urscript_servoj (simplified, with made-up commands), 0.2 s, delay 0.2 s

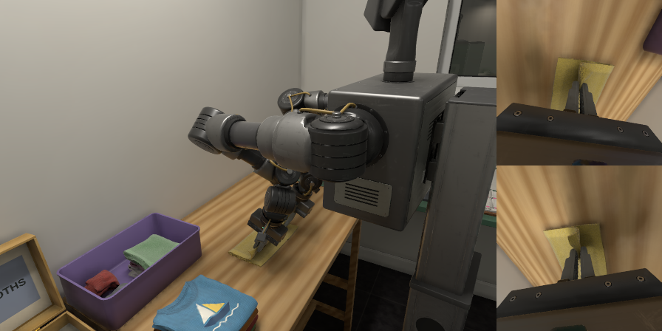R joints 86 -4 -128 124 -72 -45 126, 387 -67 40, 40 8 -91, -91 -5 -40, 7. L joints 88 -5 -135 129 -73 -47 142, 375 109 41, 40 -2 -91, 91 8 40, 4. Torso joints 763. Base. Camera -161 784 662, 59 -71 -37, -78 -63 -4
right: servoj([1.4949, -0.0635, -2.2312, 2.1600, -1.2518, -0.7923, 2.1911])
right: rq_move(239)
left: servoj([1.5326, -0.0922, -2.3500, 2.2515, -1.2688, -0.8171, 2.4783])
left: rq_move(245)
set_torso([0.763])
set_base([0.000, 0.000, 0.0000])

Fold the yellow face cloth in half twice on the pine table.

right: servoj([1.4647, -0.0791, -2.2503, 2.1502, -1.2608, -0.8176, 2.2118])
right: rq_move(241)
left: servoj([1.4989, -0.1149, -2.3728, 2.2416, -1.2861, -0.8429, 2.5141])
left: rq_move(243)
